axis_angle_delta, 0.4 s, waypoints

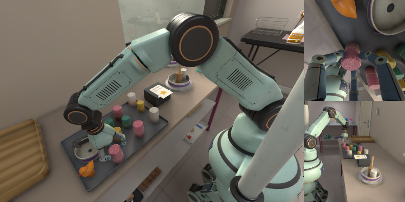R 362 417 84, -6 -14 -99, 62 -78 8, 46, tips 0 -35 147, 18 11 146, -32 18 146. Base. Camera 9 504 595, 56 -52 -64, -71 -71 -5

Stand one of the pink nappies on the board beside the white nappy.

position: 0.0 0.0 1.3; rotation: 0.42 0.29 0.86 0.8; gripper: 2.6; thumb: 0.0 1.0 -0.3; index: -1.2 -0.7 -0.6; middle: 1.4 -0.8 -0.4
base: 0.0 0.0 0.0
